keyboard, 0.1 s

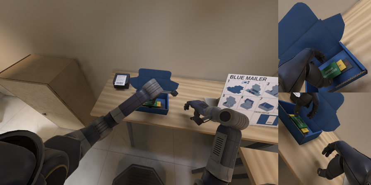R 294 542 313, -3 99 14, -23 -14 96, 45, tips 15 17 125, 23 77 125, 6 77 125, -10 40 66, -22 39 60. L 94 533 416, 0 100 1, -19 1 -98, 58, tips 15 -11 125, 24 -85 126, 6 -83 125, -10 -40 66, -21 -39 59. Base. Camera 630, 0 75 66, 100 0 0

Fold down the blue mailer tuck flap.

R> a1 r4 w4 i1 j1 z4 thumb 0 -2 0 index 0 2 0 middle 0 4 0 L> d3 s5 e1 x6 thumb 0 -2 0 middle 0 3 0
